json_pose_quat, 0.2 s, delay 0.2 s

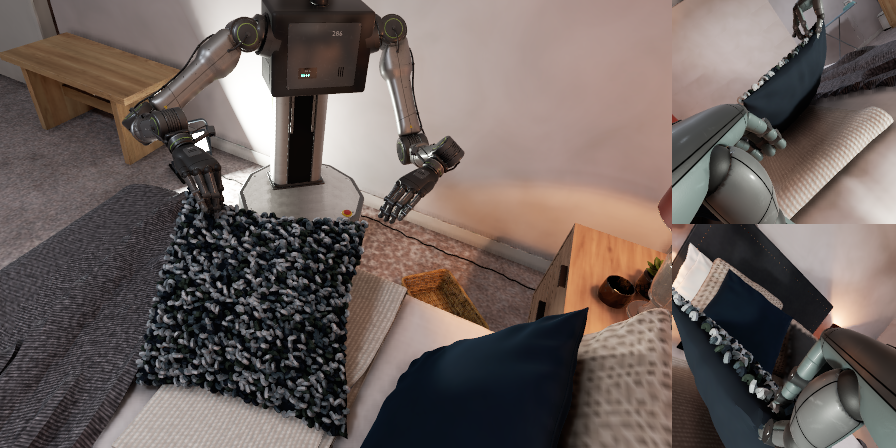R 734 -447 848, 51 18 -84, 80 28 54, 15, tips 23 27 149, 23 51 146, 3 67 154, -14 67 143, -32 104 131. L 718 59 721, 20 -38 -90, -41 81 -43, 100, tips 18 3 148, 25 -115 150, 5 -114 149, -15 -116 145, -33 -116 126. Camera 1625 -523 1572, -69 30 -66, 32 94 10
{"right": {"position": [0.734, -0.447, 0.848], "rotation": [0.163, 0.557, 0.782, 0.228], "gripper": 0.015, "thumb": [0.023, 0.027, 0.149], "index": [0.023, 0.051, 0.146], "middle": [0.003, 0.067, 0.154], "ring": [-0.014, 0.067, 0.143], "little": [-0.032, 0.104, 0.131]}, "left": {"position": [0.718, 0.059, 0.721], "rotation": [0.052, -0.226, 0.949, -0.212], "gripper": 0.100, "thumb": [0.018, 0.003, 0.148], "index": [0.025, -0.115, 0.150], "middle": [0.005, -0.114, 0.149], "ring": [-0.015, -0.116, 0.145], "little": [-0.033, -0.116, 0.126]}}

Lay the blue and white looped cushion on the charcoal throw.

{"right": {"position": [0.696, -0.535, 0.833], "rotation": [0.139, 0.521, 0.813, 0.218], "gripper": 0.001, "thumb": [0.021, 0.066, 0.136], "index": [0.023, 0.041, 0.141], "middle": [0.006, 0.048, 0.144], "little": [-0.033, 0.106, 0.130]}, "left": {"index": [0.025, -0.114, 0.149]}}
